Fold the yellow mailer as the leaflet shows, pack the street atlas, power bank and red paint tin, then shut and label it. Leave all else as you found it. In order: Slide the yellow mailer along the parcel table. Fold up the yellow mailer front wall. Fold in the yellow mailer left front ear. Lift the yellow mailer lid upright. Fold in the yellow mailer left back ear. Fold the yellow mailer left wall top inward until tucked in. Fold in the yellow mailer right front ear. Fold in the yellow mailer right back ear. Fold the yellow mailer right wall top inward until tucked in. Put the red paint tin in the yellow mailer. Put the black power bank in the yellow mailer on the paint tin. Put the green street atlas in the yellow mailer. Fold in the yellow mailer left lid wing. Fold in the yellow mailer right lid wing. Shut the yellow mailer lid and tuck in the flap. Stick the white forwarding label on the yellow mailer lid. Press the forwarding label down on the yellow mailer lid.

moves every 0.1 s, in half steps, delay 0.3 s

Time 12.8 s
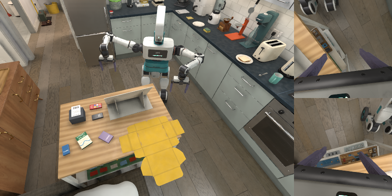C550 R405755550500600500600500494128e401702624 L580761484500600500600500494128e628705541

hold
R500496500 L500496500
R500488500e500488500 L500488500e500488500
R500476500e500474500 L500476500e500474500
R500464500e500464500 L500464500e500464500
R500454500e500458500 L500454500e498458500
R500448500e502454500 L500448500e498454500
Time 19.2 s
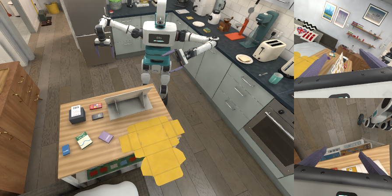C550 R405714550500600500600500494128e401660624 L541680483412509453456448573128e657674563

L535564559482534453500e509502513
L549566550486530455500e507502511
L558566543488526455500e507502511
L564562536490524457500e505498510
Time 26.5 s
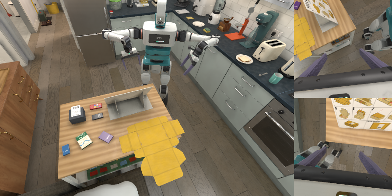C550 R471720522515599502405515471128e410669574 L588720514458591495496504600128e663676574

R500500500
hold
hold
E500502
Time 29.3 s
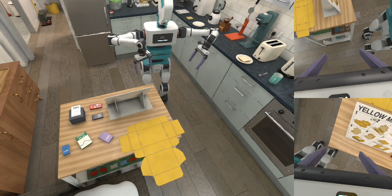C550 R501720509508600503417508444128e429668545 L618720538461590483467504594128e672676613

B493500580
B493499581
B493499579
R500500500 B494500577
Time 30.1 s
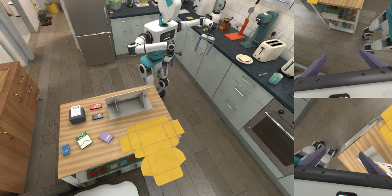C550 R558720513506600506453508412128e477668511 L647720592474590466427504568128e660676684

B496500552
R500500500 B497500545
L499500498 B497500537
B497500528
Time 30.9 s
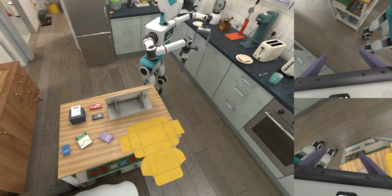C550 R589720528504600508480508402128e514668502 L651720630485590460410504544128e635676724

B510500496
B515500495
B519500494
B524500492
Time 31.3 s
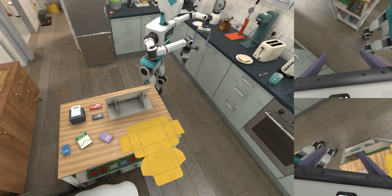C550 R590719527504600508481508402128e517668502 L652720630485590460410504544128e634676725

B529500490
B534499488
B538499486
B542499485
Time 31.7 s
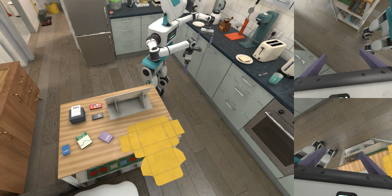C550 R595719521505600508479508403128e521668498 L660720622484590461411504546128e643676719

B546500484
B550500483
B554499481
B557499480
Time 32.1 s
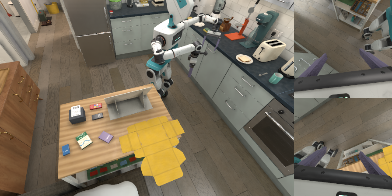C550 R605720509505600507475508404128e529668489 L674720607482590461413504549128e660676705

R499502498 L500500497 B560499479
B563499478
B565498477
B567498476
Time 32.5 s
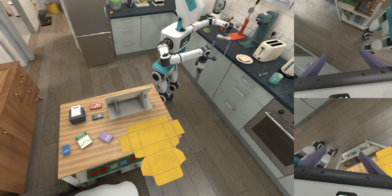C550 R618720491505600507469508405128e540668477 L692720585480591463416504554128e684676685

R499500498 L499500498 B570498475
B571499475
B572499475
B573498474
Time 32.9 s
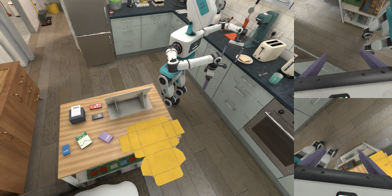C550 R631720469506600507462508408128e553668460 L712720558477591464420504560128e711676658

B574498474
B574498474
B574498474
B573498474
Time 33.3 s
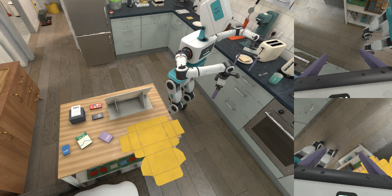C550 R645720444506600506455508411128e566668441 L733720526474590466425504566128e739676625

B572498474
B571499475
B570499476
B568499476
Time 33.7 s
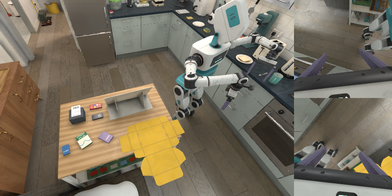C550 R656720417507600506448508415128e577668421 L750720491472591468431504572128e764676591

B566498477
B564498478
B561499478
B557499479
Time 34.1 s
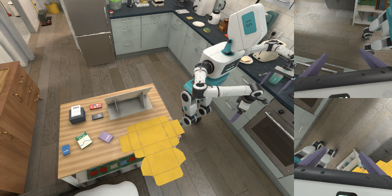C550 R665720391507600505442508419128e587668401 L764720458469591470437504577128e786676556

B554499481
B551499482
R500500500 L499500502 B547499483
B543500485
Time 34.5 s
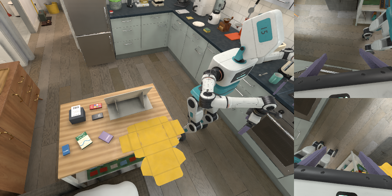C550 R671720368507600505437508423128e593668383 L774720429468591472442504581128e803676524

B539500487
B535500488
B531499489
B526499491
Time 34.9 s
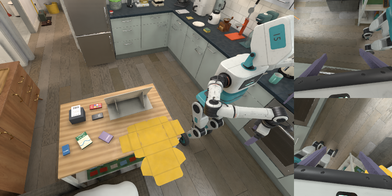C550 R675720351508600505433509426128e598668368 L781720406466591474446504584128e814676498

B521500493
B515500494
B511500496
B506500498
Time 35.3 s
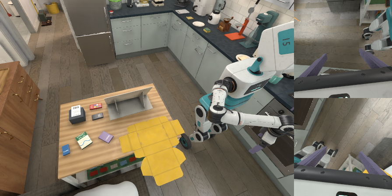C550 R676720339508600504431509428128e600668358 L784720391466591475448504586128e821676481

R500500500 B503500497
B506500491
B513500482
B521500471
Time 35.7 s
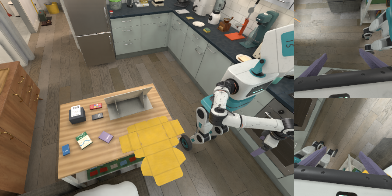C550 R677720335508600504430509429128e601668355 L785720386465591476449504586128e824676475

R499502497500502500500 B528499461
L499500497 B535498452
L499500497 B540498444
R499502497 B545498437
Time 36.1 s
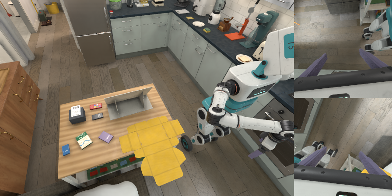C550 R671720331508600503425508434128e598668355 L783720374464590478455504589128e826676463

B549497432
L498500498 B552496427
B554496424
B556496422
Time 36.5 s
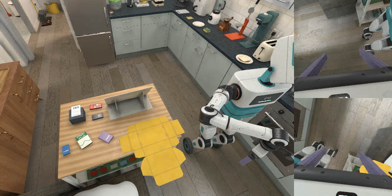C550 R655720318509600501414508449128e588668355 L772720341460590485472504596128e831676423

R498500500 B556496421
B555496422
B554496424
B552497428
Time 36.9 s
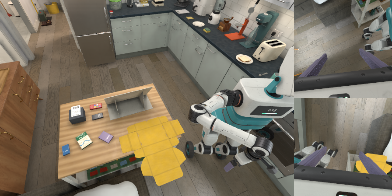C550 R630720306509600499405508471128e574668358 L750720301458590494495504600128e826676368

B548497433
L500500502500500500500 B543497439
B538498446
B532499454
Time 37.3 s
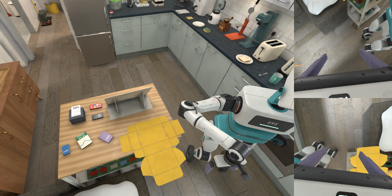C550 R604720301509600498401508493128e561668364 L719720268458591504518504598128e809676315

L503500501 B526499463
R503498501 B519499473
R503498501 L503498501 B512500484
R504498498 B504500493
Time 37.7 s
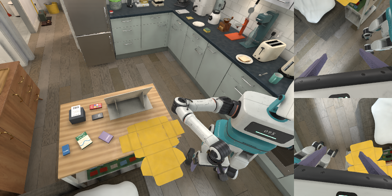C550 R586720301508600496401508509128e553668370 L695720250459591511533503594128e789676280

B500500496
B499500492
B500500484
B500500477
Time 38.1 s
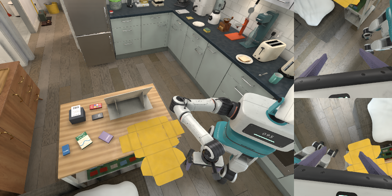C550 R581720301508600496401508513128e550668372 L688720246460591513537503593128e781676270

R498502501 B500500470
R499500503 B499500464
B499501458
L498500501 B499501453
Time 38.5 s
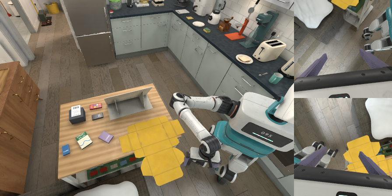C550 R578720307508600496402508518128e551668378 L681720247460591515542504591128e777676266

R500500500 B499500448
B499500443
B499500437
B498500433
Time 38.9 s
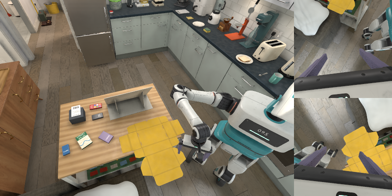C550 R570720325507600495406508533128e555668401 L663720249463590521556504583128e759676252

L500500500 B498500430
R500500503 B498500426
B498500423
B498500421
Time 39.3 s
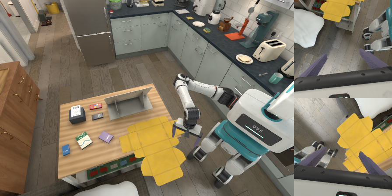C550 R564720346506600493413508549128e561668421 L642720255467591527570503572128e741676243

B498500419
L500500500 B498500418
B498500417
B498500416
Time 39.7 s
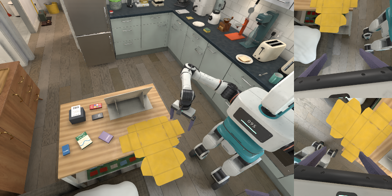C550 R563720376504600492427508568128e577668449 L617720269475591534585503553128e711676234

B498500417
B498501418
B498501419
L500500500 B498500421
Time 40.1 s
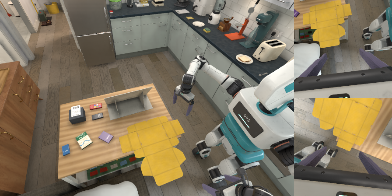C550 R569720408502600491447508585128e602668474 L594720290484591539595503530128e676676233

B498500423
B498500426
B498500430
B499500434
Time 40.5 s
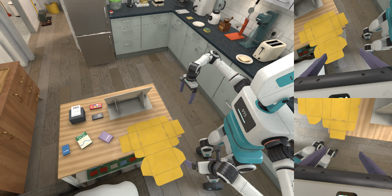C550 R583720435500600491470508595128e631668492 L579720315494591542600503506128e643676240

B499500438
B499500442
B498500447
L501500497 B499500453
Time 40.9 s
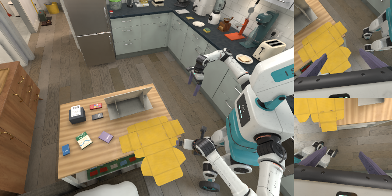C550 R600720456498600491490508599128e659668501 L570720340503591542599503485128e617676252

R499500498 B499500459
R497500499 B499500465
B499500471
B500500477
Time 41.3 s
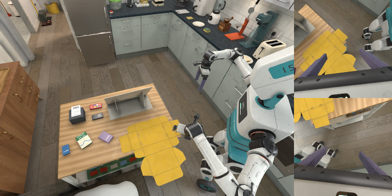C550 R615720468496600492506508599128e682668504 L568720358510591541595504469128e599676265

L499500498 B500500484
R497500499 B500500491
hold
hold
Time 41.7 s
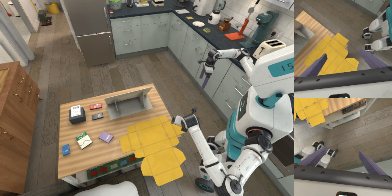C550 R623720474496600492514508599128e694668504 L567720368513591540592504462128e590676274

hold
hold
R473530476499492503460 L470530507499472498462
R445562453499484507460 L438560515498444496500
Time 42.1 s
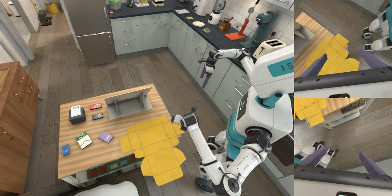C550 R624720474496600492515508599128e696668504 L567720369514591540592504461128e589676275

R433574443499482507460 L424572516498434496500
R434572445499482507500 L424572516499434498500
R436572444500482509500 L427570517497432499500
R436572444499482510460 L427570517497432499500
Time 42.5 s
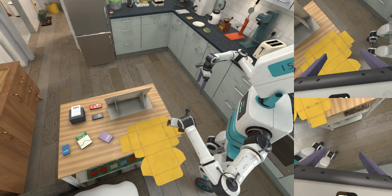C550 R616728468494599492507509599128e690670503 L558728371504591541599501487128e588677276

R434572445499482510460 L426570515497432499500e476502536
R436572444499482510460 L427570512499434498500
R436572444499482510460e439532467 L429568511499434498500
R436572444500482509460e442530463 L429572511497432499500
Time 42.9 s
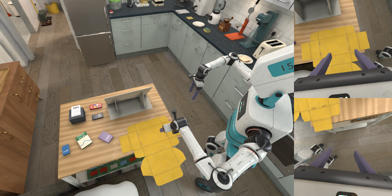C550 R600746454490599490491509599088e672678498 L541746375484592535591499542090e583680283

R434572445500482509460 L429572511497432499500
R434572445499482510460 L431572510497434499500
R436572446499482510460 L432572509497434499500
R441578450500484509460 L438578511497438499500
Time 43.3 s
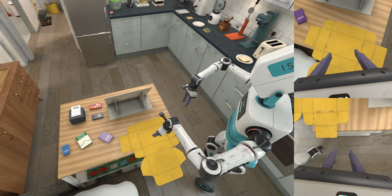C550 R588760444487598488479509597048e662683492 L527760377473593524564499577090e578682292

R459590463500490509479 L456590508498456501500
R481594478501494506500 L477592503501478502500
R493560492 L491558500501492502500
L498518501
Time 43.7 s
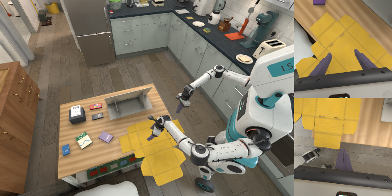C550 R575777432483598486466508594000e650693481 L513777379467594508522500597090e573689311

hold
hold
hold
hold
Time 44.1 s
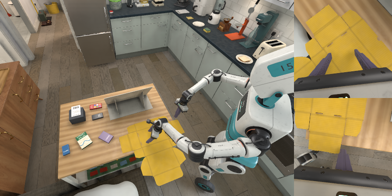C550 R574787430481597486465507593000e648700477 L512787379466594506516500599090e572696317

R500520500 L501522502
R501540502 L503542505e500514521
R501550502 L502540504e501514518
R505544502 L503520505
R527526499500506500500 L525510521500508500500
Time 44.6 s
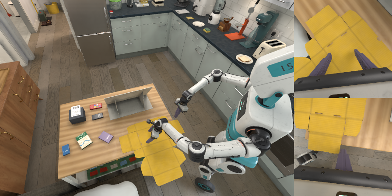C550 R574789431481597486465506593000e648701477 L512788379466594506516500599090e572697317

R548508497500514500500 L549510544500516500500
R556500495498516501500 L562510555499518498500
R556500495498516501500 L566510555499518498500
R554500498499516498500 L563510553499518498500
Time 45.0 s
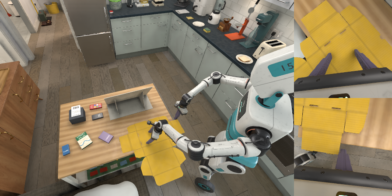C550 R576798431481597486466507594000e649706476 L513793381466594506518500598090e573698320

R551500502499514498500 L564510552499520498500
R549502503499514498500e521492523 L565510553499520498500
R549502503501516497500 L564510554498520496500
R547500502502516499500 L564510554498520496500e501500536
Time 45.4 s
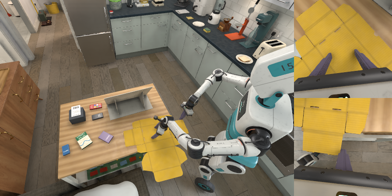C550 R588797430479597488478507597000e655704483 L525793393466594511531500595089e573698322

R547502502500514500500 L564510554499518498500
R547502502499514498500 L566510555499518498500
R542500502499514498500 L562510551499518498500
R523500501500508500500 L540510533499512498500
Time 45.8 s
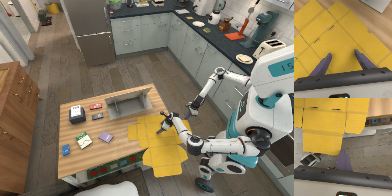C550 R599798430478597491490507599000e660703488 L537793404469594515544500590089e573698327

R509500500 L517510511499506498500
L507510501
hold
L507510501
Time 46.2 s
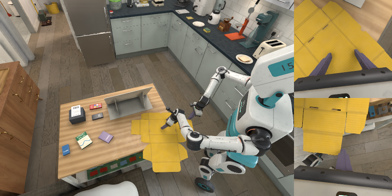C550 R608798431477597493499507600000e665704491 L548793413470594519553500585089e573698333

R505500502 L518510504499504498500
R514500501 L531510511499506498500
R519502501 L537510514499508498500
R516502500 L537510514
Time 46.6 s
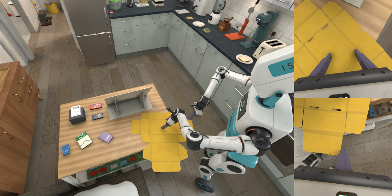C550 R608798431477597493499507600000e665704491 L549793414470594519554500584090e573698333

R509502500 L527510508499504498500
R504494503
R496462514
R489432526
